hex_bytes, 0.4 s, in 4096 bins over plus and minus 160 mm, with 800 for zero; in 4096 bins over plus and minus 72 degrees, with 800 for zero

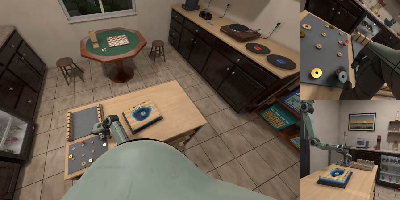R -395 916 324, -8 100 0, -100 -8 -1, 25, tips 22 26 129, 22 87 130, 8 53 89, -13 49 79. Base. Camera 954, 0 80 59, 100 0 0

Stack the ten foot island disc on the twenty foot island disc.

849806939807800800C84800800800800800800800800800800800800800800800
